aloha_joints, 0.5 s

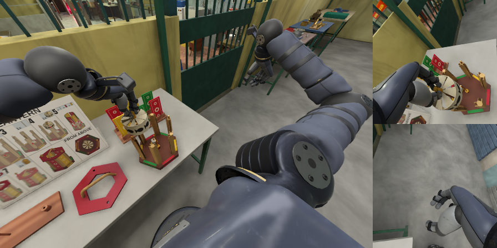R joints 113 104 -89 103 64 -113 108, 318 -643 277, 26 16 -95, -41 -88 -26, 36, tips 15 21 124, 24 72 125, 6 72 125, -10 40 66, -21 39 60. L joints 101 13 -83 102 77 -70 47, 462 -118 304, 0 -2 -100, -67 74 -1, 5, tips 15 -35 124, 24 -55 126, 6 -55 125, -10 -42 56, -22 -41 51. Torso joints 647. Base. Camera 109 -52 595, 49 -44 -75, -66 -75 0
[1.771, 0.227, -1.442, 1.788, 1.345, -1.215, 0.814, 0.06, 0.015, -0.035, 0.124, 0.024, -0.055, 0.126, 0.006, -0.055, 0.125, -0.010, -0.042, 0.056, -0.022, -0.041, 0.051, 1.972, 1.820, -1.559, 1.803, 1.116, -1.976, 1.881, 0.38, 0.015, 0.021, 0.124, 0.024, 0.072, 0.125, 0.006, 0.072, 0.125, -0.010, 0.040, 0.066, -0.021, 0.039, 0.060, 0.647, 0.000, 0.000, 0.000]

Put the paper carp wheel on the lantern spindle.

[1.697, 0.088, -1.552, 1.739, 1.169, -1.157, 0.972, 0.00, 0.016, -0.046, 0.120, 0.022, -0.048, 0.123, 0.006, -0.050, 0.122, -0.010, -0.042, 0.057, -0.021, -0.040, 0.052, 1.972, 1.821, -1.559, 1.803, 1.117, -1.975, 1.881, 0.38, 0.015, 0.021, 0.124, 0.024, 0.073, 0.125, 0.006, 0.072, 0.125, -0.010, 0.040, 0.066, -0.021, 0.039, 0.060, 0.647, 0.000, 0.000, 0.000]
